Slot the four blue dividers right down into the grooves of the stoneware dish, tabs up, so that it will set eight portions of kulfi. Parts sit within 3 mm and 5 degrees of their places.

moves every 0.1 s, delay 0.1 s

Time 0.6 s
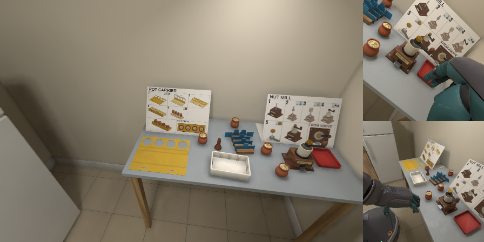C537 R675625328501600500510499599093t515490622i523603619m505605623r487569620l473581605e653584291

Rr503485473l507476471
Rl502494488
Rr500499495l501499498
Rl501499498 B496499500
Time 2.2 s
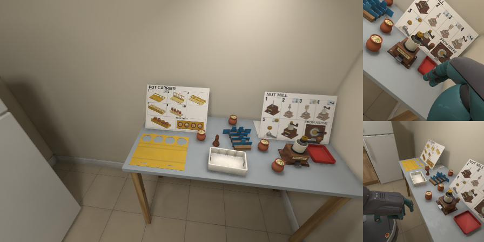C538 R671627329501600500510499599093t515490622i524603619m506605623r491531578l481532571e649586292

R486503527t500508500i500494502m500493500
R481503535500499500500t500510500i500491503m500490500
R476504542t500511500i500492502m500489500
R474505548500499500500t500511500i500491502m500489500
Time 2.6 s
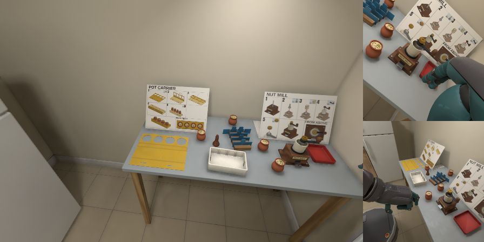C538 R665628340501600500510500600085t515498622i524597621m506598623r491531578l481532571e645586301

R473506551500499500500t500511500i500491501m500489500
R472505552501499500500t500509500i500490501m500489500
R472505552501499500500t500507500i500489500m500489500
R472506551500499500500t500505500i500489500m500489500
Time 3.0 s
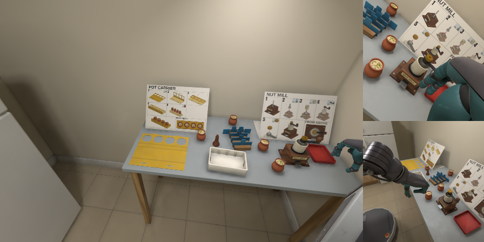C538 R657633361501600500508500600059t515511622i524586623m506584623r491531578l481532571e639591319

R472506551500498500500t500505500i500490500m500489500
R472505552t500506500i500493500m500495500
R473505552501499500500t500507500i500495500m500496500
R473506552501498500500t500507500i500496500
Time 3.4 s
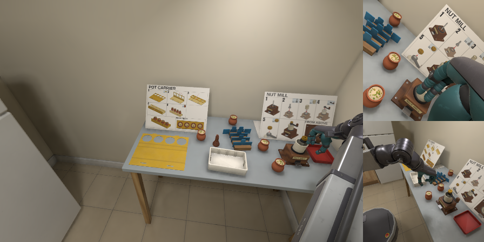C538 R644636383500600499505501600039t515518622i524573623m506571623r491531578l481532571e630593338

R473507551t500501500m500498500
R472507551501499500500t500506498i499494499m500494498r500500498l501500499
R472508551501499500500t500501500i500499500m500499500r499500500l501500500
R473509551501498500500t500502500i500499500m500499500r499500500
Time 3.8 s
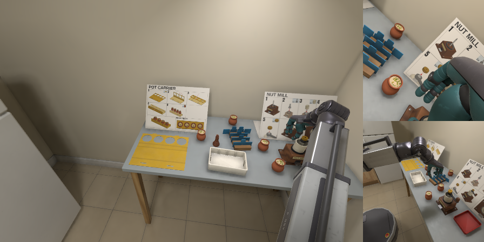C538 R632639406501600499503501600030t515523622i524568623m506568623r491531578l481532571e621595358

R473511551t501510498i500496499m500497499r500499498l501500498
R473512551501499500500t500502500i500501500m500502500r501500500l501500500
R474514550501499500500
R474517549
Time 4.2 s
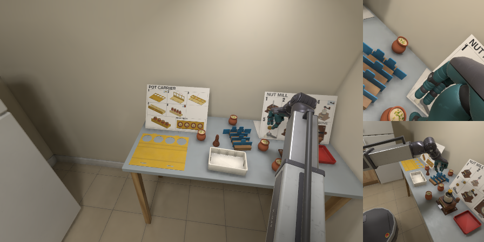C538 R620643428501600500501500600020t516530621i523565622m506565622r491531577l482532569e612599379

R475521547500499500500
R477525544500498500500r499500500
R478530542
R480534539
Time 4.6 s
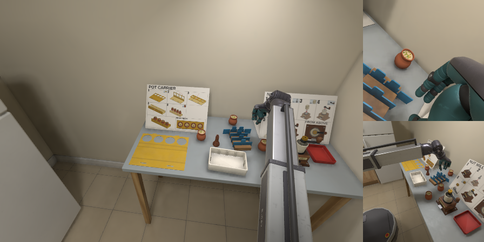C538 R608652449501600499499501600027t515527622i524568623m506569623r492531578l482532570e603606398

R484533531
R489531522501499500500
R494525513
R498517506
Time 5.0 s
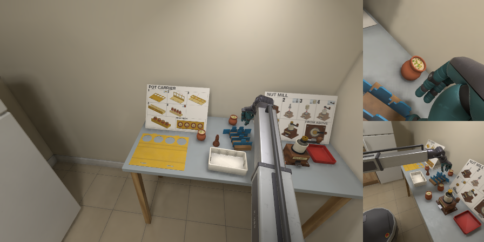C538 R601667463501600499498501600027t515527622i524568623m506569623r491531578l482532570e597618411

R500509502
hold
hold
hold
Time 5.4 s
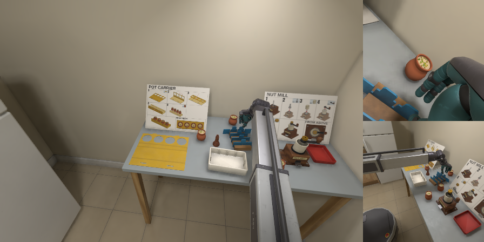C538 R600671464501600500498500600027t515527622i524568623m506569623r491531578l482532570e597623413

hold
R502502504500501501500t500501500i500499500m500499500
R503506508t500504500i500495500m500496500
R503512506500501500500
R501516502t500504500i500495500m500496500
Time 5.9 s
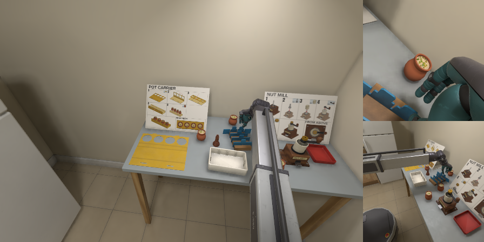C538 R601673466500600500498500600024t515528622i524567623m506567623r491531578l482532570e598624414

R500517500t500504500m500496500
R500514500t500507498i500496499m500497499r500500499l501500500
R500507500t499500500i500499500m501500500r500500499
R500502500t500502500i500499500m500499500
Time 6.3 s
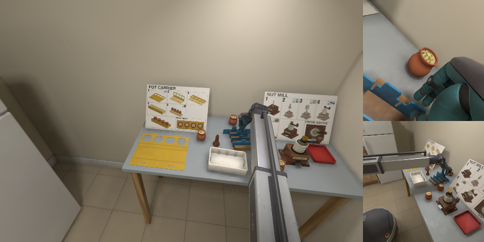C538 R601679466500600500499500600013t516534621i524561623m506562622r491531578l482532570e598630415

Rt501510497i499495499m500495499r500499497l501500498
Rt500499501i500501500m500499501r501500500l500501501
Rr500500501
Rt499497502i501498500m500500501
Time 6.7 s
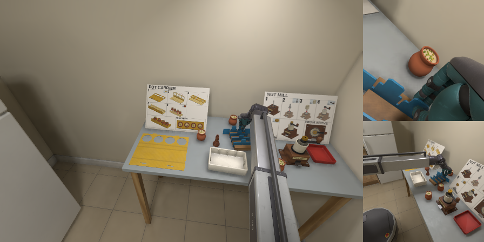C538 R601680466500600500499500600004t516540620i523558622m506559622r491531577l482532569e598630415

R501500500t500503501i500498500m500495500
Rt500505500
Rt500506500i500498500m500495500
Rt500505500i500496499m500495500
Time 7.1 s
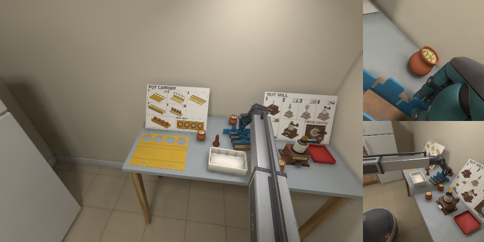C538 R601680466500600500499500600005t515538622i524559622m506557623r491531579l481533571e598630415

Rt500501500i500496499m500499500
Rt500499499i500496499
Rt500505498i500499500m500497499r500500499l501500500
Rt501511496i499498500m499494498r500499497l501499498
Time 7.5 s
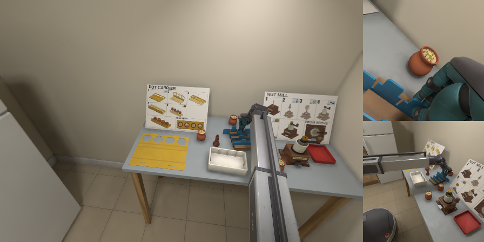C538 R601680466500600500499500600001t515539623i524555621m506555623r491531579l481533571e598630415

Rt502516494i499496499m499492497r500499496l502499496
Rm499492496r500499496
Rr500499496l502500496
R500496500r500499496l501499496
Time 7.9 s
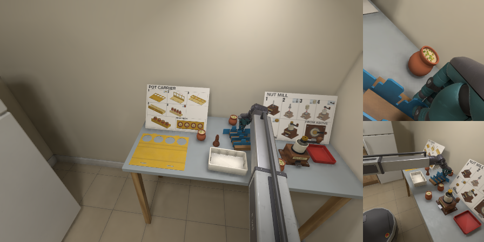C538 R601680466500600500499500600000t515541622i524555621m506554624r491530575l483531567e598630415

R500488500r500499496l501499496
R500479500r500499496l501499496
R500473499r500499496l501500496
R498472496r500499496
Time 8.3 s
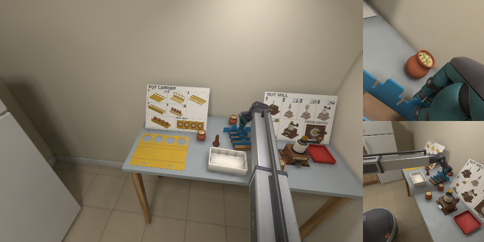C538 R601675466500600500499500600000t515541622i524555621m506554623r492529571l483530562e598626415

R496475490t501513495i498495499r500499496l500500498
R492481483r500500496l500500498
R489485476501501500500
R486489469501503500500
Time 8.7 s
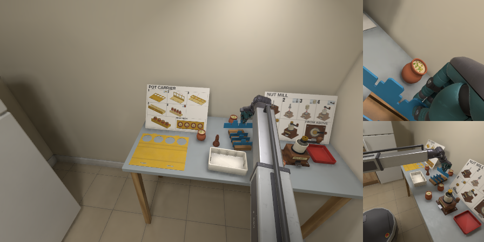C538 R599664462500600500499500600000t515541622i523555621m506554623r492528567l483530558e596617410

R482494461501504499500r500500497
R479497456501504499500
R478499452501505499500
R477500449501505499500
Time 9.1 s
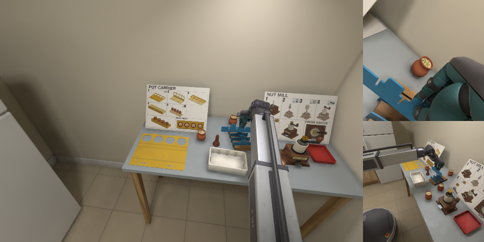C538 R591661445501600503504497600000t515541622i523555621m506554623r492528565l483530557e586615392

R476500448501506499500
R476500449501506499500
R477501450501505499500
R478502453500504499500
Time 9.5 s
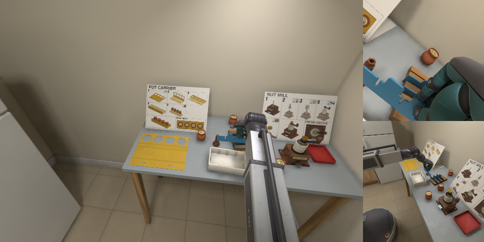C538 R581661423503600506513494599000t515541622i523555621m506554623r492528565l483530557e574616367

R481505459500504499500
R486509470500503499500
R492511482
R496510491499501500500
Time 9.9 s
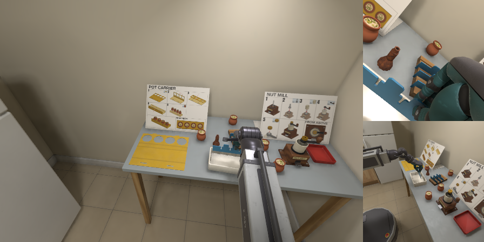C538 R572663405506600507519492598000t515541622i523555621m506554623r492528565l483530557e564618349

hold
hold
hold
hold
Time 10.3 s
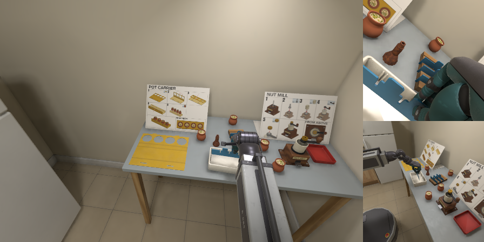C538 R571666402506600507520492598000t515541622i523555621m506554623r492528565l483530557e563620346

hold
R501501501
hold
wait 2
R502499504498496503500
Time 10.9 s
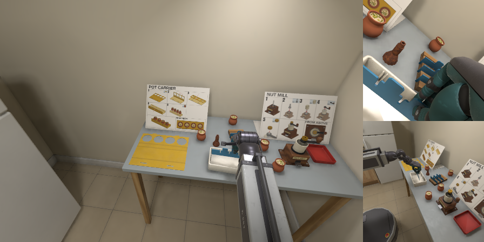C538 R571666402506600506520493598000t515541622i523555621m506554623r492528565l483530557e563620347

R503500507495494505500
R503505505496496503500
R502509502
Rt500513495r500501498
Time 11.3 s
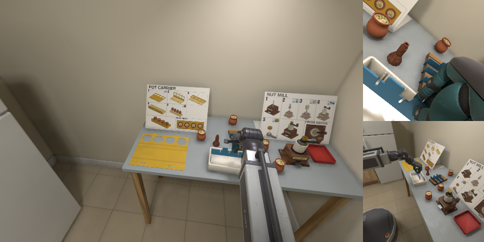C538 R572667404501600502514498599000t515541622i523555621m506554623r492528565l483530557e566620350

R500502501
hold
hold
R500502500
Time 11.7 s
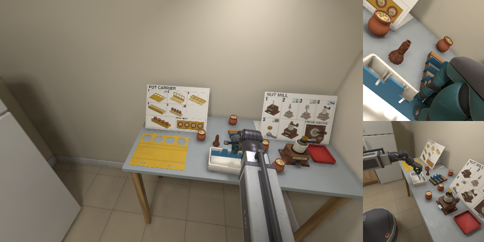C538 R572669404501600502514498599000t515541622i523555621m506554623r492529564l483531557e567621351

R500503500500501501500
R499503501
R499503501
R500505500500500501500
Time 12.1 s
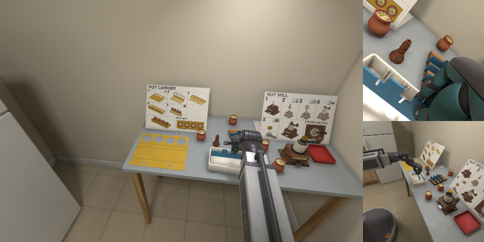C538 R572670404501600502515498599000t515541622i523555621m506554623r492529564l483530557e566622350

R501507500
R501505501500500501500
R501502501
hold
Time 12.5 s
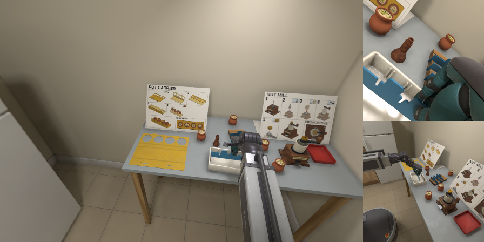C538 R571672404499600502515498599000t514541622i523555621m506554623r492529564l483530557e567624350

hold
R502507500500500502500
R503515500500500503500
R502517500
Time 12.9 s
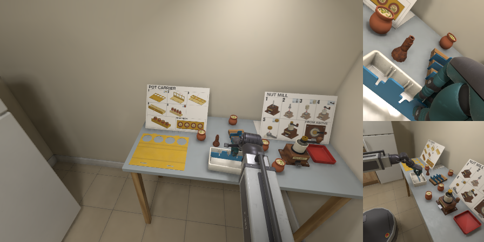C538 R572674404497600502515498599000t514541622i523555621m506554623r492529564l483530557e567625350

R501516500501500501500
R501512500
R501508501
R501504501
